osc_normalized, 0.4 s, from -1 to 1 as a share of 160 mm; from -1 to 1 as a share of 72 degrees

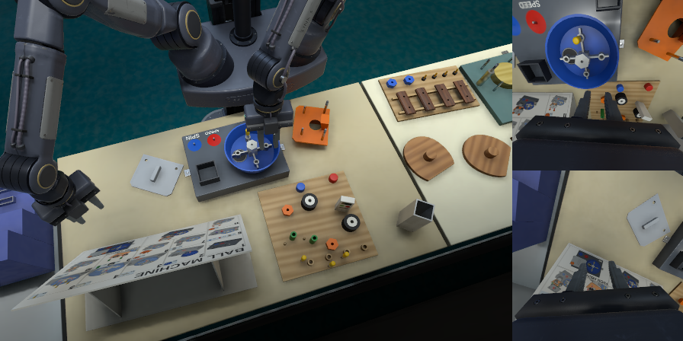R 455 -502 183, 0 0 -100, -49 87 0, 41. L 388 -43 168, 24 -4 -97, 14 99 0, 25. Base. Camera 781 -185 913, -40 11 -91, 27 96 0

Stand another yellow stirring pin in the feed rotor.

[0.000, 0.000, 0.000, 0.000, 0.000, 0.000, 0.26, 0.529, 0.200, -0.029, 0.003, -0.002, -0.023, 0.54, 0.000, 0.000, 0.000]
